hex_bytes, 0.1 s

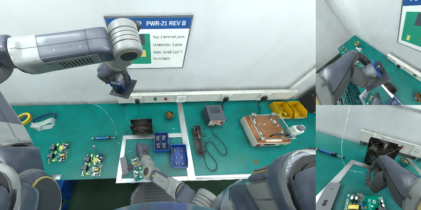R -144 856 240, -46 85 25, -1 -28 96, 0, tips 17 41 108, 19 51 109, 7 44 66, -10 41 59, -21 40 53. L -154 342 374, 10 97 23, 95 -3 -32, 41, tips 14 -17 124, 23 -74 126, 6 -74 125, -10 -43 56, -22 -42 51. Base. Head -2 54. Camera 915, 0 81 58, 100 0 0

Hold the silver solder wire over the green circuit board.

7FD7F27F481480480DFFF8008008008008008008008008008008008008008008008097A58458087FE7E1B8E800800800800800800800800800800800800800800800800800800800800
